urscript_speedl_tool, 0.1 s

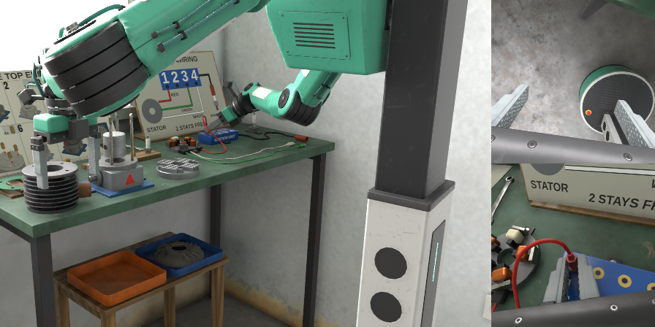R -115 421 1914, -76 61 22, 28 0 96, 13. L -327 324 1025, 0 100 0, 56 0 83, 110. Base. Camera 473, 1 27 96, 100 -3 0

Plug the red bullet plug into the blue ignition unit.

speedl(in_tool([0.000, 0.000, 0.000, 0.00, 0.00, 0.00]), a=5) # right
rq_move(200) # right
speedl(in_tool([0.000, 0.000, 0.000, 0.00, 0.00, 0.00]), a=5) # left
rq_move(0) # left
set_base([0.000, 0.000, 0.00])
